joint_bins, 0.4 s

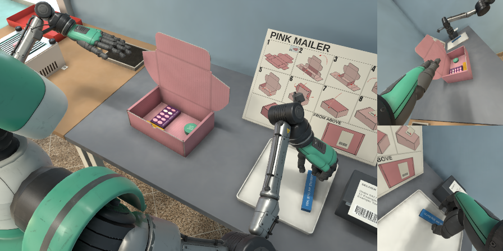R joints 46 43 -17 91 10 -111 78, 550 -462 62, -1 -1 -100, 18 -98 0, 26, tips 15 18 124, 15 76 126, 6 43 75, -10 40 66, -21 39 59. L joints 50 44 -7 93 93 -94 -45, 532 257 181, 8 -23 -97, -33 91 -25, 29, tips 56 -104 74, 27 -143 97, 4 -154 102, -18 -145 97, -40 -124 85. Torso joints 195. Base. Camera -38 -479 783, 57 40 -72, 54 -84 -5

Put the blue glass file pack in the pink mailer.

116 129 125 124 129 142 137 69 128 128 128 128 128 128 128 128 128 128 128 128 128 128 128 128 128 128 128 128 128 128 77 128 128 128 128 128 128 128 128 128 128 128 128 128 128 128 128 128 128 128
